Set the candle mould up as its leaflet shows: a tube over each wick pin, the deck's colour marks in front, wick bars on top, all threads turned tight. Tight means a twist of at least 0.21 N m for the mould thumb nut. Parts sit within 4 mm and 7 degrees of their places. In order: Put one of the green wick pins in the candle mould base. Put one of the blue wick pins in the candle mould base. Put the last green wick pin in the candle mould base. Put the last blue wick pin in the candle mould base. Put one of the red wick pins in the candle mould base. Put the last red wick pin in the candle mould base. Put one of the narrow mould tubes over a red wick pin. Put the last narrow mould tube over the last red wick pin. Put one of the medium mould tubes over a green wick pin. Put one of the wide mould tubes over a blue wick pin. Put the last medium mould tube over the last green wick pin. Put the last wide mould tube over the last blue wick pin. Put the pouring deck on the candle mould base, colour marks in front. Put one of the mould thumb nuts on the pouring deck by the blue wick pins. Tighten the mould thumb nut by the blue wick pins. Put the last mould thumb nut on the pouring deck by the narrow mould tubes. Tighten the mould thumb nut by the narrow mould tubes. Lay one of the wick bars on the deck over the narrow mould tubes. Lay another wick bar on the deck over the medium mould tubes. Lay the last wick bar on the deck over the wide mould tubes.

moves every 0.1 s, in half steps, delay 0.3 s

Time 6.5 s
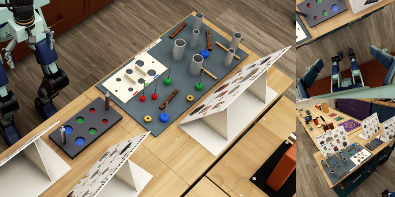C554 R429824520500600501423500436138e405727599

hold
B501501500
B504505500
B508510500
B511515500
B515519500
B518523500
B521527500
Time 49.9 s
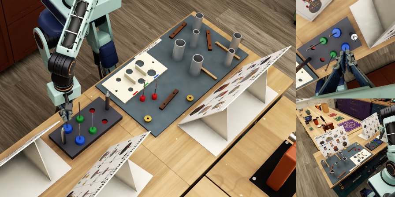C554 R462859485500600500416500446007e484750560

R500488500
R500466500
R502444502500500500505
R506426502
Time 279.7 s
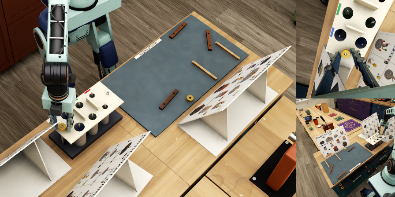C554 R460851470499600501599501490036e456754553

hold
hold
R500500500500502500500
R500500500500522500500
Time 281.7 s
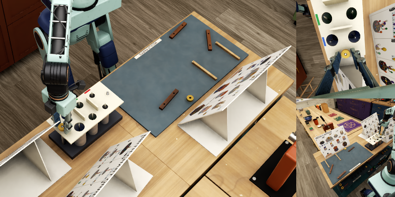C554 R460851470499600501584501446036e459754553

R500500500500452500500
R500500500500480500500
hold
hold
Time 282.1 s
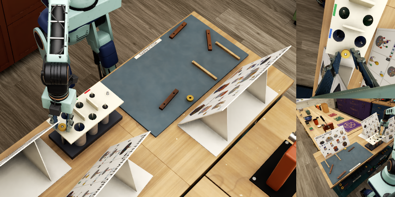C554 R460851470499600501599501488036e456754553

R500500500500500500485
hold
hold
hold
hold
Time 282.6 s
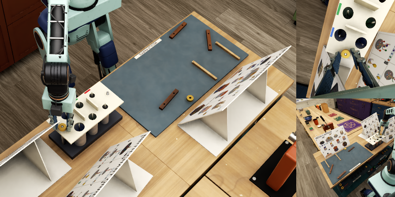C554 R460851470499600501599501490033e456754553

hold
R500500500500510500493
R500500500500536500504
R500500500500558500500
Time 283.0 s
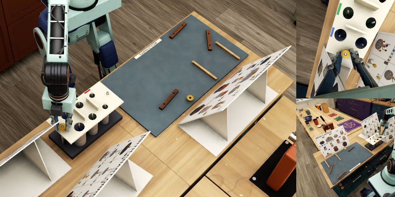C554 R460851470499600501599501490027e456754553

R500500500500568500500
R500500500500560500500
R500500500500534500500
hold
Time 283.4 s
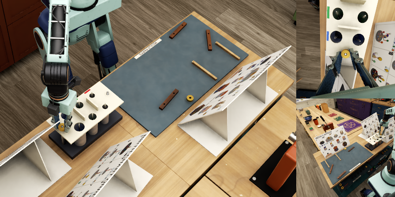C554 R460851470499600501589501454027e458754553

R500500500500502500500
hold
hold
R500500500500500500510
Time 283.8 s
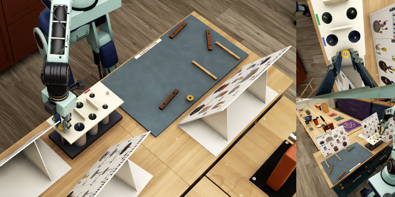C554 R460851470499600501581501441027e459754552

R500500500500500500509
hold
hold
R500500500500490500500
